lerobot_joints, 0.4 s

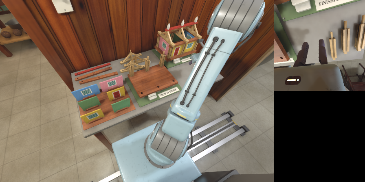R joints 55 34 -6 100 27 46 80, 403 -446 83, 40 0 -92, -1 -100 -1, 30. Torso joints 422. Base. Camera 6 154 611, 53 -24 -81, -42 -91 0
{"j1.pos": 55.2, "j2.pos": 34.5, "j3.pos": -5.8, "j4.pos": 100.0, "j5.pos": 26.7, "j6.pos": 46.4, "j7.pos": 79.7, "grip.pos": 42, "t1.pos": 421.6, "forward.pos": 0.0, "left.pos": 0.0, "turn_left.pos": 0.0}

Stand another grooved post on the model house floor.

{"j1.pos": 45.9, "j2.pos": 46.0, "j3.pos": -20.2, "j4.pos": 83.9, "j5.pos": 3.6, "j6.pos": 62.0, "j7.pos": 91.5, "grip.pos": 42, "t1.pos": 421.6, "forward.pos": 0.0, "left.pos": 0.2, "turn_left.pos": 0.0}
